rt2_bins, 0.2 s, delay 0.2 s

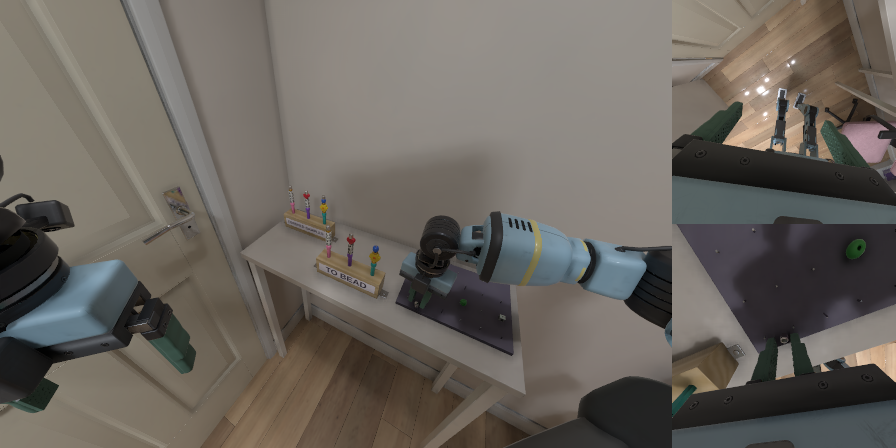R 476 -315 839, 0 0 -100, -81 -58 0, 20. L 329 160 1097, 0 0 -100, 0 -100 0, 110. Base. Camera 193 -22 1340, 78 -20 -60, -25 -97 0

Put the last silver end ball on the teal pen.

0 128 128 127 128 128 128 209 128 128 128 128 128 128 0 128 128 128
